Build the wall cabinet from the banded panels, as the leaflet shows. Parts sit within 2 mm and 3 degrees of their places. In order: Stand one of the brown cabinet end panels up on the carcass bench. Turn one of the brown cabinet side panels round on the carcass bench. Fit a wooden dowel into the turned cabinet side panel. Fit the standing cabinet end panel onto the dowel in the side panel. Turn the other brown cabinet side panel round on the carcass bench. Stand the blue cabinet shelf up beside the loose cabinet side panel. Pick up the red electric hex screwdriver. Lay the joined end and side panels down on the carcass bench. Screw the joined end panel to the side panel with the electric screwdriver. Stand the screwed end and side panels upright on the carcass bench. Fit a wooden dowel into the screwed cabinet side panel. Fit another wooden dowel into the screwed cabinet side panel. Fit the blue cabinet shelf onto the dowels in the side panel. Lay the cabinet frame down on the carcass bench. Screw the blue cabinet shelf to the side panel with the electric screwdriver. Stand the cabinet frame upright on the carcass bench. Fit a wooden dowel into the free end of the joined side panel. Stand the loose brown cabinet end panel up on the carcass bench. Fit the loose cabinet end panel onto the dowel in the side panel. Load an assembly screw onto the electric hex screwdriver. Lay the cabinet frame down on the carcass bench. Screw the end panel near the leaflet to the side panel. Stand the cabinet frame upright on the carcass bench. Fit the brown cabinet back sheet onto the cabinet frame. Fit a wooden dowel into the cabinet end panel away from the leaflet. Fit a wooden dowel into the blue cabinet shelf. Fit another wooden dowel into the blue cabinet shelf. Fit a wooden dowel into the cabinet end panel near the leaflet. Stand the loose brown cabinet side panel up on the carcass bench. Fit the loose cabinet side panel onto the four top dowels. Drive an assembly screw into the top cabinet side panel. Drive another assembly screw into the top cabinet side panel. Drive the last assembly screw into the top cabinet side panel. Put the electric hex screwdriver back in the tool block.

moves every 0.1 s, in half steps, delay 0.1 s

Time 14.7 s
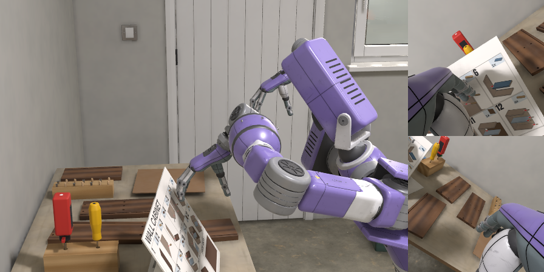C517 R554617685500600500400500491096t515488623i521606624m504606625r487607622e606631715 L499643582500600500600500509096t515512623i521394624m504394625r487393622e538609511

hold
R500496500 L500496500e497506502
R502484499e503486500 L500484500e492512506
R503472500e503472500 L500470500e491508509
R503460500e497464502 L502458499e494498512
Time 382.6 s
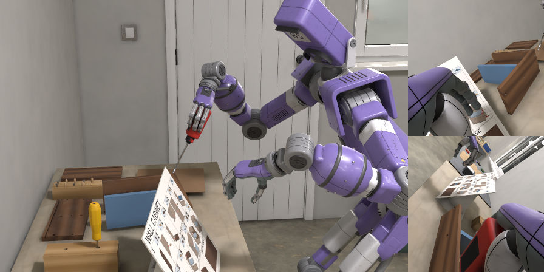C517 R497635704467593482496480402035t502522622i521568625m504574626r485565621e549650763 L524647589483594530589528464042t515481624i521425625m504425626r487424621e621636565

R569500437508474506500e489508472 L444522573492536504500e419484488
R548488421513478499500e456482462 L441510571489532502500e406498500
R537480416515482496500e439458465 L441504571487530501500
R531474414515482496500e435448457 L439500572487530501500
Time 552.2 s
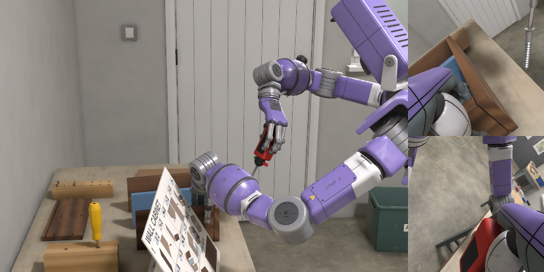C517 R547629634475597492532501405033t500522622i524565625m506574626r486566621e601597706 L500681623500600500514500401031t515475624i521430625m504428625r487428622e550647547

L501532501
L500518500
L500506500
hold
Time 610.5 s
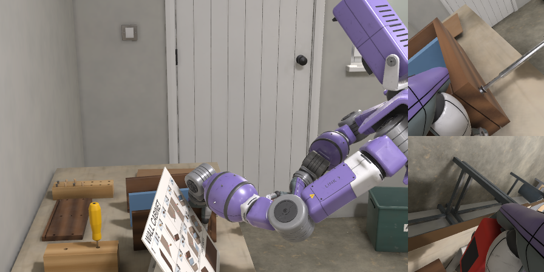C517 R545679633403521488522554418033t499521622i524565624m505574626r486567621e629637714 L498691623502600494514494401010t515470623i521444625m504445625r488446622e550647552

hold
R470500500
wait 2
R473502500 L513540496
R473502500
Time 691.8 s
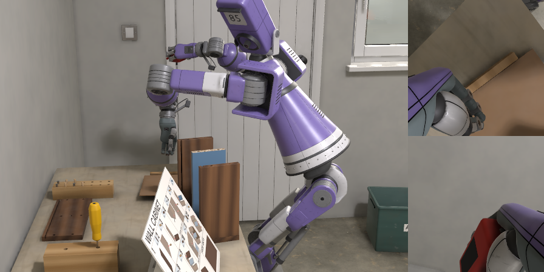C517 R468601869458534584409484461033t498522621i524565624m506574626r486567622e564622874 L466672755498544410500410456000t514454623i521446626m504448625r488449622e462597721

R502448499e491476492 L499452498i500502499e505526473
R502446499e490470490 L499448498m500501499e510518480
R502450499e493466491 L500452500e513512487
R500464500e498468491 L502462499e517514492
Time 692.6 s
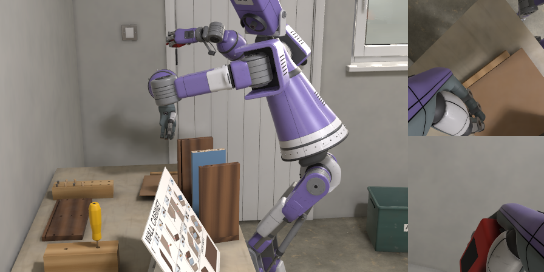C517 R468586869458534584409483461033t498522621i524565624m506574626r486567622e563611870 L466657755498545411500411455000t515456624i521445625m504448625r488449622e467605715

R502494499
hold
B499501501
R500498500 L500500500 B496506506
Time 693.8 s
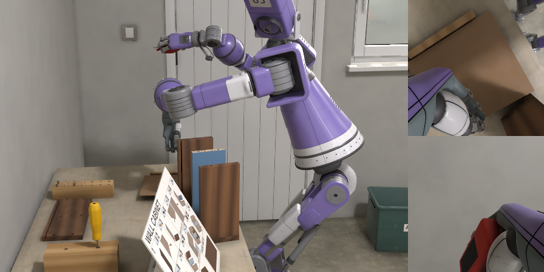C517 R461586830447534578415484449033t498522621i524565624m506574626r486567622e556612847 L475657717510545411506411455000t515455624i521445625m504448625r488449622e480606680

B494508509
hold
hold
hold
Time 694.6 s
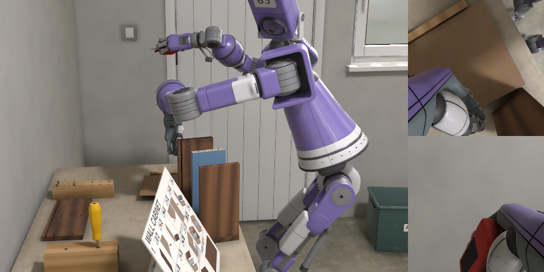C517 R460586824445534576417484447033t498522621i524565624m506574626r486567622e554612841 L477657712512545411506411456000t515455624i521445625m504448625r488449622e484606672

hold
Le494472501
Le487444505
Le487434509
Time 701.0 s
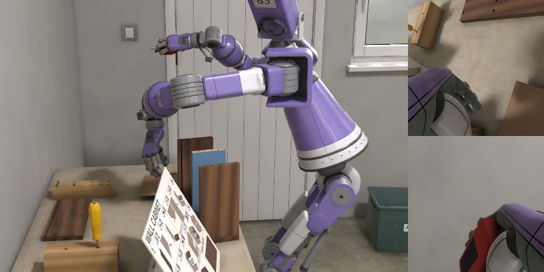C517 R460587824445534576417484447032t498522621i528563624m506574626r487567622e554612841 L462668696540590517542466584040t515481624i521426626m504426625r487426622e487590647

Le494444522
Ri496476489 Le494446526
Le496446530
Le498446533
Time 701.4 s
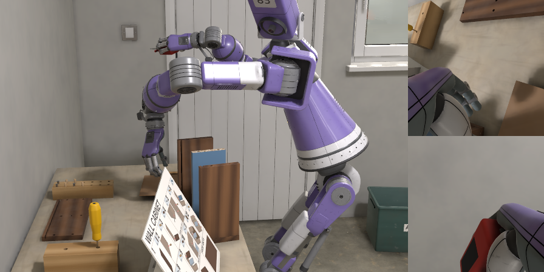C517 R460587824445534576417484447033t497522621i522565624m505574626r486567622e554612841 L462668696540590517542466584040t515481624i521426626m504426625r487426622e486580651

Le498450538
Le500456537
Le501470527
hold
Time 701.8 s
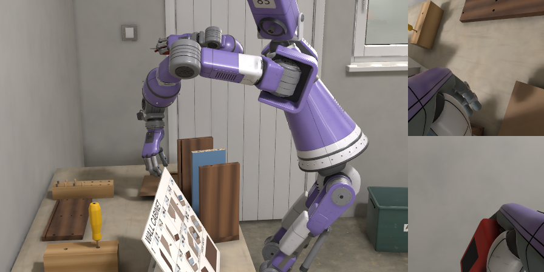C517 R460587824445534576416484447033t497522621i522565624m505574626r485567621e554612841 L462668696539590517542466584040t515481624i521426626m504426625r487426622e485569659

hold
hold
hold
L498518501510500497500e499526478
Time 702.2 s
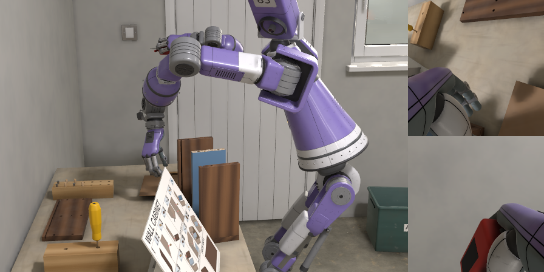C517 R460587824445534576417484447033t497522621i522565624m505574626r485567621e554611841 L462668696540590517542466584040t515481624i521426626m504426625r487426622e485567661

L497540499520500491500e498552460
L496558497527500487500e501574449
L495560498529500486500e506584449
L496554497525500488500e509578458
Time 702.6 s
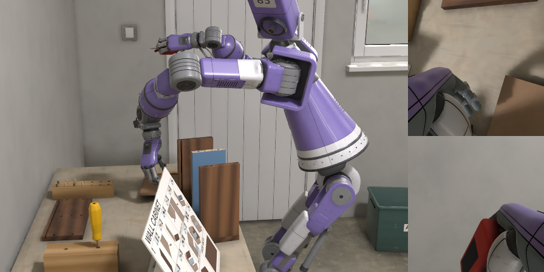C517 R460587824445534576417484447033t497522621i522565624m505574626r485567621e554612841 L461677697546583530539450577040t515481624i521426626m504426625r487426622e485577654

L496538497518500492500e510556472
L499520498e507530484
Le503510496
hold
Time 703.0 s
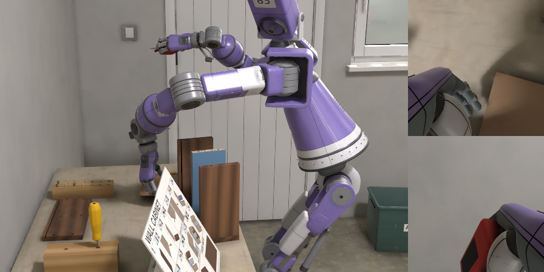C517 R460586824445534576417483447033t497522621i522565624m505574626r485567621e554612841 L461684697550577539536440571040t515481624i521426626m504426625r487426622e487590647

hold
L500514500502498499500
L500526500
L501530502
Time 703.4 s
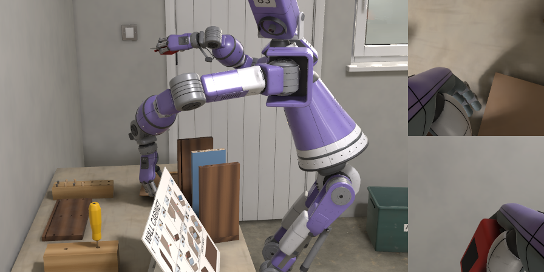C517 R460587824445534576417484447033t497522621i522565624m505574626r485567621e554611841 L461686697550577540535439571040t515481624i521426626m504426625r487426622e487591647

L499528503500500500500
L499520507500498500500
L501512513503494501500
L501504518504492503500
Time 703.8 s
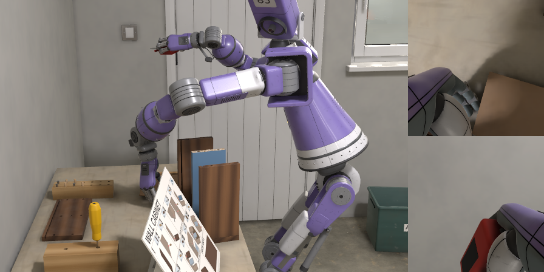C517 R460587824445534576417484447033t497522621i522565624m505574626r485567621e554611841 L461691698550576541534439572040t515481624i521426626m504426625r487426622e487595650

L499502519505492504500
L499500519504490503500
L500500516504490503500
L500500516504492503500
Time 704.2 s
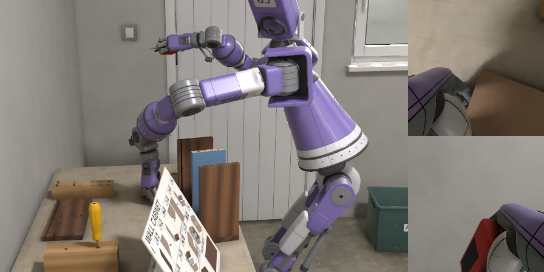C517 R460586824445534576417483447033t497522621i522565624m505574626r485567621e554611841 L460691702545576547531438572040t515481624i521426626m504426625r487426622e487596650

L502500515504492503500
hold
L501500502500498500500
hold
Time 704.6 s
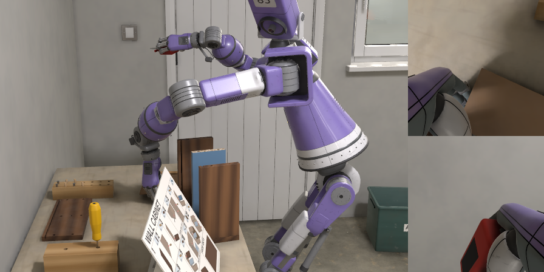C517 R460586824445534576417483447033t497522621i522565624m505574626r485567621e554611841 L460692705542576550528437572040t515481624i521425626m504426625r487426622e487596650

hold
L498492501506494499500e501492490
L497482499513486499500e505488477
L497474499516480500500
L496470502518478499500
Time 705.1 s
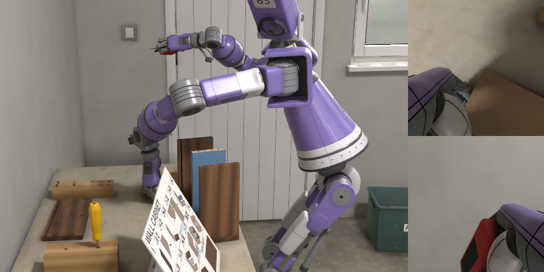C517 R460587824445534576417484447033t497522621i522565624m505574626r485567621e554612841 L460690705540573556524433571040t515481624i521425626m504426625r487426622e487595648

L496470502518478499500
L497468504517478502500
L497468504517478502500
L497470504516478500500r500501499
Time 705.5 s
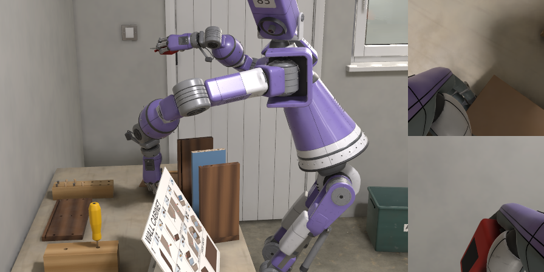C517 R460587824445534576417483447033t497522621i522565624m505574626r485567621e554612841 L459683706528565571513424564040t515481624i521425626m504426625r487425622e491593640

L497470504517478502500
L498470505517478502500
L499470507515478503500
L499470507516478505500
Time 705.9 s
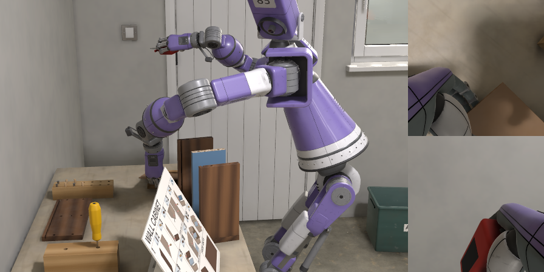C517 R460587824445534576417483447033t497522621i522565624m505574626r485567621e554612841 L458676708515555582504417555040t515481624i521425626m504426625r487425621e495592632

L500476504514482504500
L499484503511486503500r501501500
L499490503
hold
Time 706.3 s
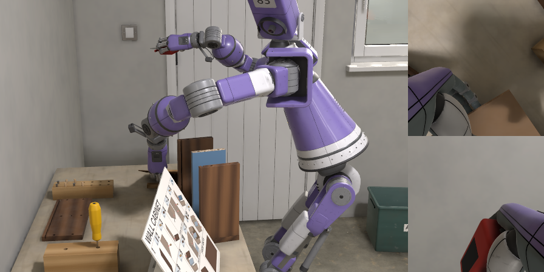C517 R460586824445534576417484447033t497522621i522565624m505574626r485567621e554612841 L457670709501547588499412547040t515481624i521425626m504426625r487425621e499591627

hold
hold
Lt501490501
Lt500492501
Lt500491501
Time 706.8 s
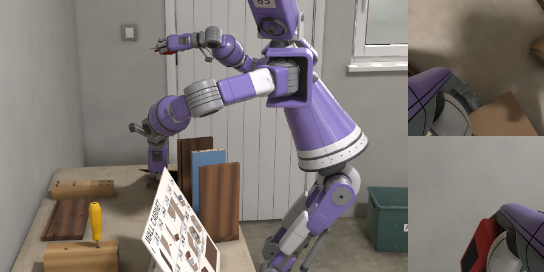C517 R460587824445534576417484447033t497522621i522565624m505574626r485567621e554612841 L457670709500546589499411546038t515479625i521425626m504426625r488425621e499591627

Rt511547480m499480492r503494499 Lt501489500
Lt502488499
hold
hold
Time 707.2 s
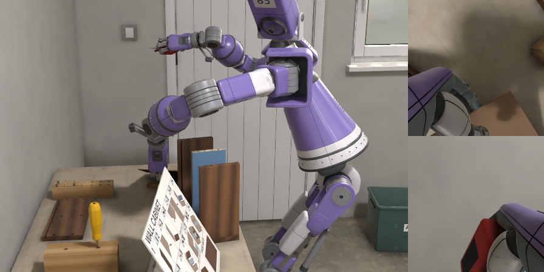C517 R460586824445534576417483447033t496522621i522565624m505574626r485567621e554612841 L457670709500546589499411546025t516465625i521425626m504426625r488425621e499591627

hold
hold
Li500504501m500504501
Li501509498m500509497
Li501509498m500509497
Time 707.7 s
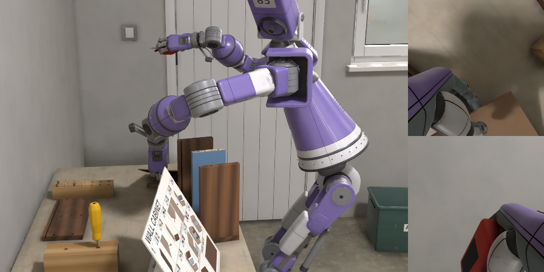C517 R460587824445534576417484447033t496522621i521565624m505574626r485567622e554612841 L457670709500546589499411546019t517461624i521428626m504427626r488425621e499591627

Li500509498m500509497
Li500507498m500508496
Li499507498m500508496
Li499507498m500508496
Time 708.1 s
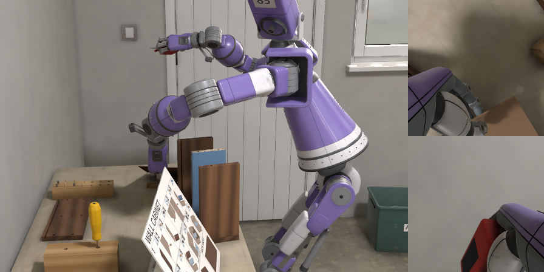C517 R460587824445534576417484447033t496522621i521565624m505574626r485567622e554612841 L457670709500546589499411546007t517461624i522439623m504438621r488426621e499591627

Li499505499m501506498
Li500505499
Li500506499
Lt499500500
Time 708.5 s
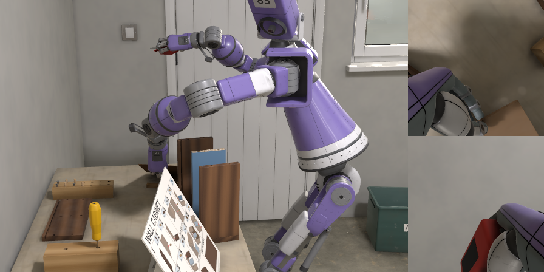C517 R460587824445534576417484447033t496522621i521565624m505574626r485567622e554612841 L457670709500546589499411546002t517461624i521445622m504444619r488426621e499591627

Lt498498500i499506498
L501498502t498496499i499508497m500501500
L500486509491500500500t498493498i499508496e489480513
L503470519485502502500t498493497i499508496e481464524
L503462526480504502500
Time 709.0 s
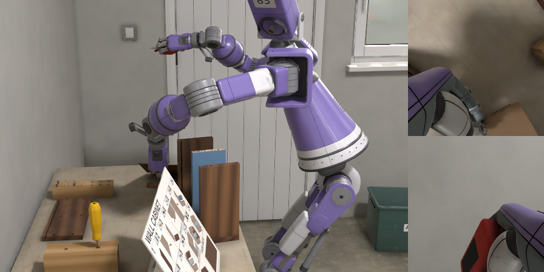C517 R460586824445534576417484447033t496522621i521565624m505574626r485567622e554612841 L457669710500548588499412548000t515462625i521449622m505445619r488426621e498589628

L503462526478504501500
L503464526479504503500
L502462529479506503500
L501464531479506503500
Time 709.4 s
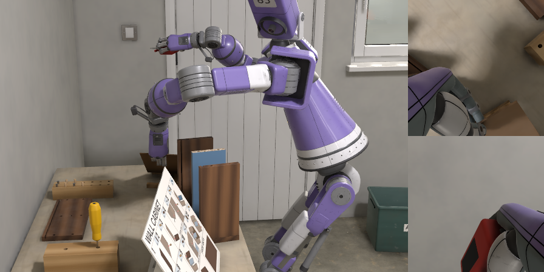C517 R460587824445534576417484447033t496522621i521565624m505574626r485567622e554611841 L458661715502561579502421561000t514462624i520449621m505446619r488426621e493581635

L502466533479504503500
L503468535479504503500
L503468535479506503500
L504468537479506503500
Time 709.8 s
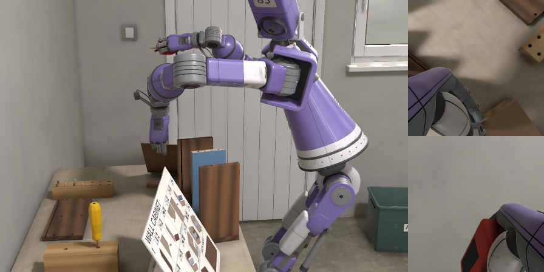C517 R460587824445534576417484447033t496522621i521565624m505574626r485567622e554611841 L458654722503573568506432573000t515462624i520449621m505446619r488426621e489574646

L503470539479504503500e487468567
L503472539480502504500e490466569
L503474539480502504500
L503476539479500503500
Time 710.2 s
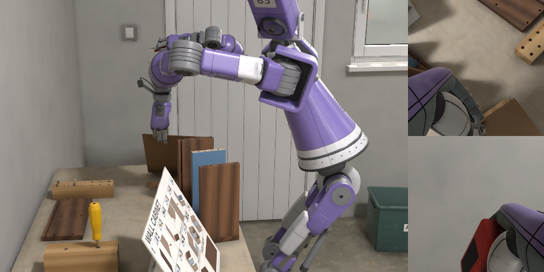C517 R460587824445534576416484448033t496522621i521565624m505574626r485567622e554612841 L459648730503584555509445583000t514463624i520449621m505446619r488426621e486567660

L503478542479500503500
L504480544480500504500
L504482544480500504500
L504484544480498504500
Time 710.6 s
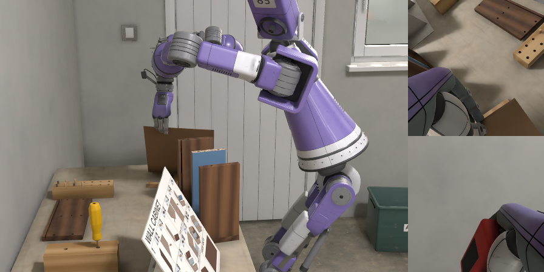C517 R460586824445534576416484447033t496522621i521565624m505574626r485567622e554612841 L459643738501591541511460591000t514463624i520449621m505446619r488426621e485564677

L504486544480498504500
L504488544480498504500
L504490544481496503500
L503492542481498503500e515526569
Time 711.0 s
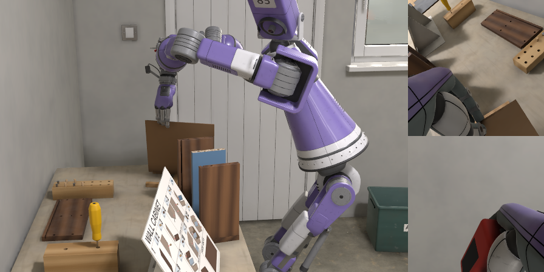C517 R460587824445534576416484448033t496522621i521565624m505574626r485567622e554612841 L460640747497597526510475596000t514463624i520449621m505446619r488426621e487564694

L501494536483500502500e512534559
L502498520e506522531
L501500506498500501500
hold
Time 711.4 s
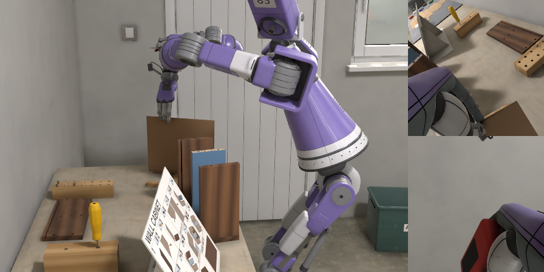C517 R460586824445534576417483447033t496522621i521565624m505574626r485567622e554612841 L460639754496599514509486599000t514462624i520449621m505446619r488426621e490569706

hold
L500504500501502497500t499498500i500505498
L498506501502504495500t500499500i500502499e495514496
L499506503501506493500t500500499i500499500r500499500
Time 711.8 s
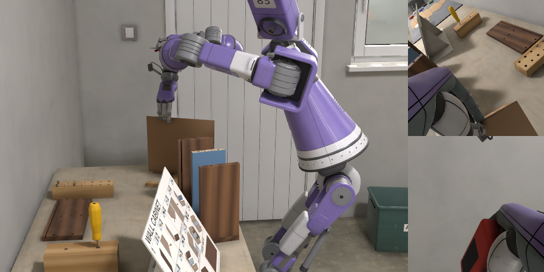C517 R460586824445534576417483447033t496522621i521565624m505574626r485567622e554612841 L460639755496599515510486599001t514463625i520450621m505446619r488426621e490569706

L499508503499506494500t500499499e496522497
L502510504500504496500i500499500m500501500r500501500e496522500
L503510505m500502500r500503500e497518504
L502512508m500503500r500504500e499518507
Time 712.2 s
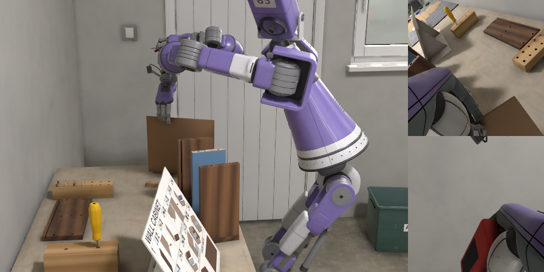C517 R460587824445534576417484447033t496522621i521565624m505574626r485567622e554612841 L461641755502599515513485598002t514464624i520448621m505446619r488425621e489574706

L505516509r500504500e500518509
L505514509498502501500r500504500e502518508
L507514508t501499500r500504500e500522509
L508518507498500501500m500501499r500505500e500522509
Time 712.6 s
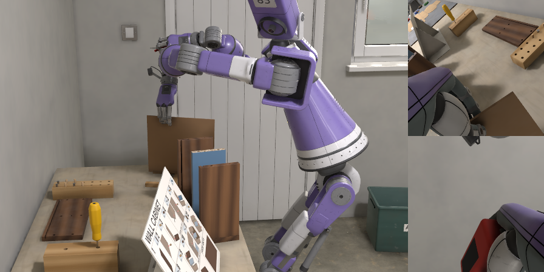C517 R460586824445534576417483447033t496522621i521565624m505574626r485567622e554611841 L461643757502599514513486598001t514464624i520448621m505448619r488430621e489578707

L510522506m500502499r500505500e500520509
L510522506497500499500r500505500e503522510
L510522506r500504500e503526510
L510522506498500501500i500501500e502524508
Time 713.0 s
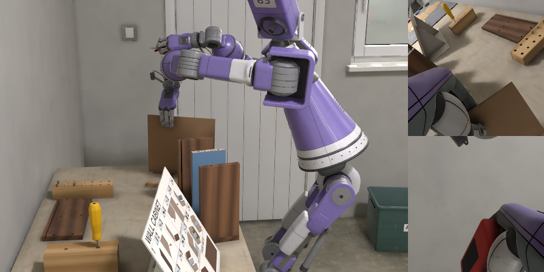C517 R460586824445534576417484447033t496522621i521565624m505574626r485567622e554611841 L463648758502599513513487598001t515465624i520448621m504449619r488436621e490582709

L512522505t500498500i500502500e501524506
L512522505498500501500i500502500e502524508
L510520506e504520507
L506512503498500501500t499498499e503512505
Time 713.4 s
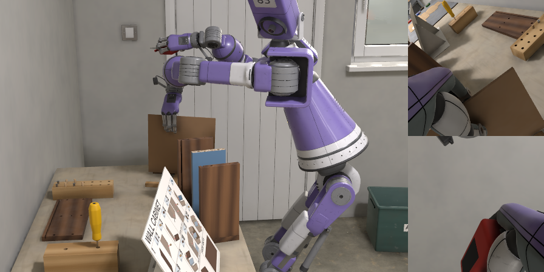C517 R460586824445534576417483447033t496522621i521565624m505574626r485567622e554612841 L466653760501599511513489598001t515465625i520449621m504449618r488439621e490588711

Lt499497499i500502499
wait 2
Lt500500499i500499500m500498500r500498500
Lm500497500
Lr500498500
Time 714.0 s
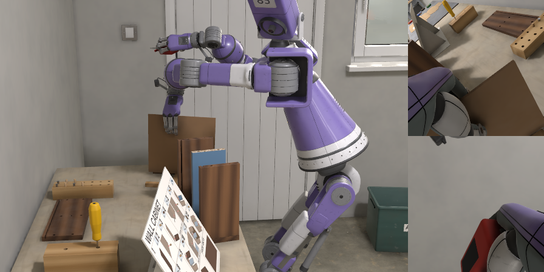C517 R460586824445534576417484447033t496522621i521565624m505574626r485567622e554612841 L466654760501599510513490599001t514465625i520449621m504449618r488438621e491589711

Lt499500499
hold
Lt500501500
hold
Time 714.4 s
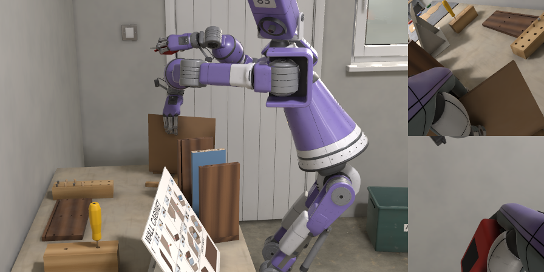C517 R460586824445534576417483447033t496522621i521565624m505574626r485567622e554612841 L466654760501599510513490599003t514465623i520448621m504447618r488436621e491589711

hold
Lt500500501
Lt501504501i500495502m500496503
Li501492503m500493505r499499500
Li501491503m500493505
Lm500495503
Li500497501
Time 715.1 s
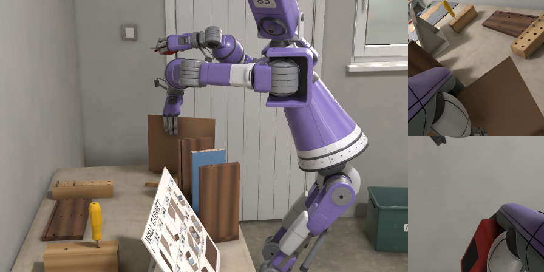C517 R460587824445534576417484447033t496522621i521565624m505574626r485567622e554612841 L466654760501599510513490599014t515470625i521441624m504440623r488436621e491589711

hold
hold
L500502500t500498500i500498501m500498501r500504500
L500506500t501492498i500502499m499500500
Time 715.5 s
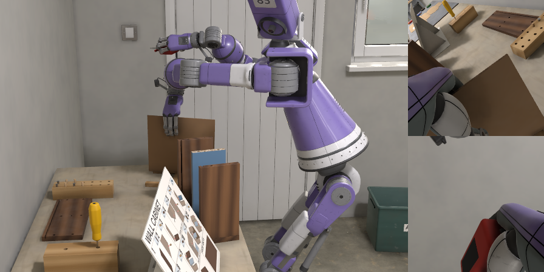C517 R460586824445534576417484447033t496522621i521565624m505574626r485567622e554612841 L466654760501599510513490599017t515470625i521438625m504438624r487436621e491589711

L500510500t500497500i500501500m500501501r500501500e501518502
Rt513547481r503495500 L501510502t500496499i500502500m500501500r500501500e503522501
L500510500t501491497i500505499m500502499e501516502
L500510500t500501500i500499500m500501500
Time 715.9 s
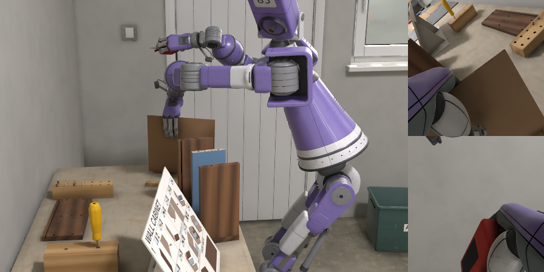C517 R460586824445534576417483447033t496522621i521565624m504574626r485568622e554611841 L466656760501599510513490599011t515464624i521439625m504438625r487438621e491592711

Rt513547480r503493499 L500510500t500496499i500502499m500502500
L501510502t499506502i500499501m500501501
L501510502t500499500i500501500m500501500
Rt513548480r503495499 L501510502499500498500t500505501i500499501
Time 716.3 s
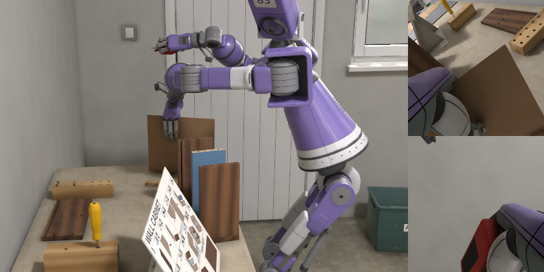C517 R460586824445534576417484447033t496521621i521565624m504574626r485567622e554611841 L466658760501599510513490599008t515463623i521440625m504440625r487439621e491594712

L500510500e503516501
L500512500t500503501e504520498
L500512500e504516498
L500510500
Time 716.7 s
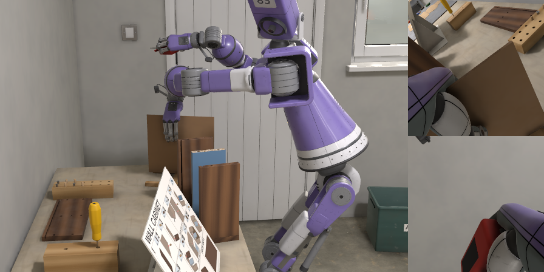C517 R460586824445534576417483447033t496522621i521565624m504574626r485567622e554612841 L466660761502599510513490599013t515467624i521439626m504440625r487439621e492597712

L503512501
L500498500
R500498500 L500496500
Lt500497499
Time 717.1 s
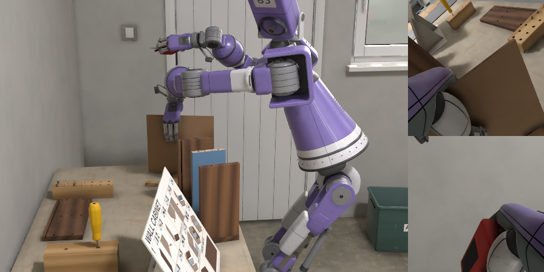C517 R460587824445534576417484447033t496522621i521565624m504574626r485567622e554612841 L466661761502599510513490599013t515468625i521439626m504440625r487439621e492598712

hold
hold
hold
L501498502496498502500
L503494505494496501500t500497499
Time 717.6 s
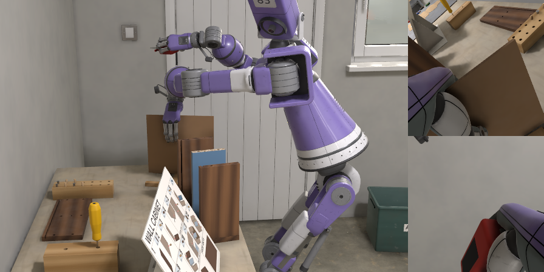C517 R460586824445534576417484447033t496522621i521565624m504574626r485567622e554611841 L466661761502599510513490599013t515468624i521439626m504440625r487439621e492598712

L501492506492496502500
L501492506492498502500
L501494506492498502500
L501494506492498502500
